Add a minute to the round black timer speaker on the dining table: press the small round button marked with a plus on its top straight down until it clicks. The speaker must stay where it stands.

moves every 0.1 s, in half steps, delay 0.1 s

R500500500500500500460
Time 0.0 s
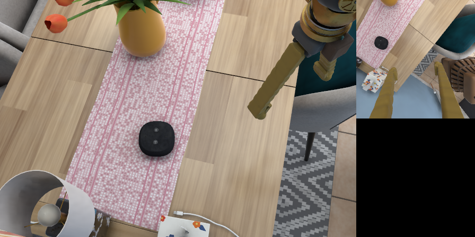C568 R545667330500600500586500551140

R491502498500496500460
R478506499500492503460
R461514496499486504500
R445520494500480507500
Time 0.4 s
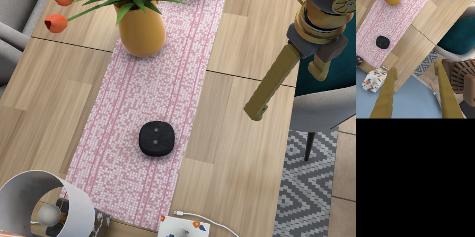C568 R540669329499600500583501556140

R428526494501474508500
R413528493500470510500
R408534494499468512460
R406534493500468513460
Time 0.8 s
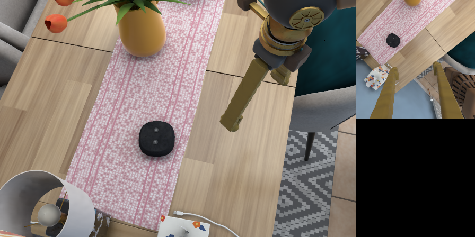C568 R525674328494600499571505570128

R406536493500466513460
R406536493500466513460
R408538494500466513460
R409538492500468513460
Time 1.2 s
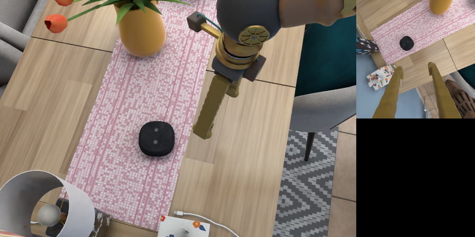C568 R505682326488599497551509585092

R409542492499468514460
R410544493499466514460
R412548495500466513460
R413552493499466512460
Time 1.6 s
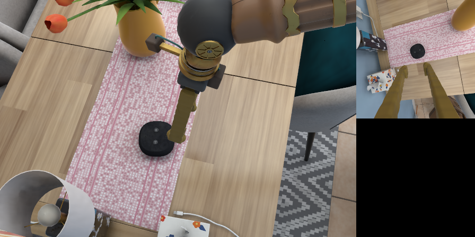C568 R486691324482598493528512595056

R419558492498466513460
R423564493499466514460
R435564494500472513466
R449564495498480509500
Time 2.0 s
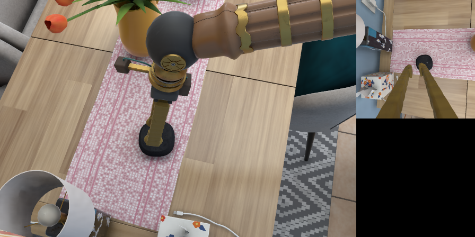C568 R469704323477597488502513599020

R465556497500488507500
R480550497499496504500
R490536497
R496526499
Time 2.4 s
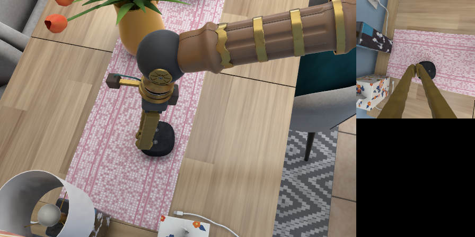C568 R463716322475596486495514599000

R500512500
hold
hold
hold
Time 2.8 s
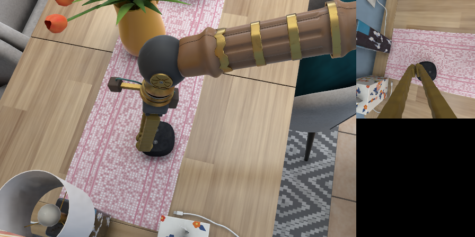C568 R462718322475596486495514599000

hold
hold
R500496500
hold
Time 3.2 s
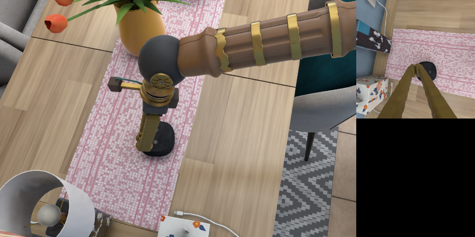C568 R462718322475596486495514599000

hold
hold
R502508504
R505516506
